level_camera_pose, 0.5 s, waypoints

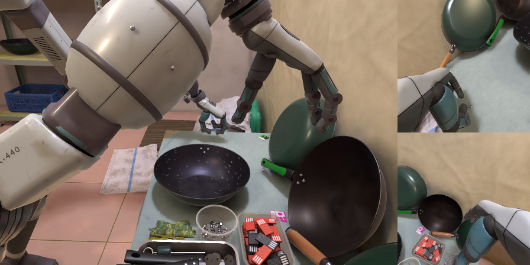R 150 182 439, 0 100 0, 100 0 -7, 119, tips 21 -14 152, 30 130 154, 6 130 155. L 81 538 1074, 0 100 0, -100 0 7, 7, tips 24 -39 134, 26 -77 135, 8 -54 93. Camera 575, 1 44 90, 100 -3 0
R537546360500600500600500493119t500500500i500500500m500500500 L520634519500600500400500507007t500500500i500500500m500500500

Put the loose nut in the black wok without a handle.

L520644517
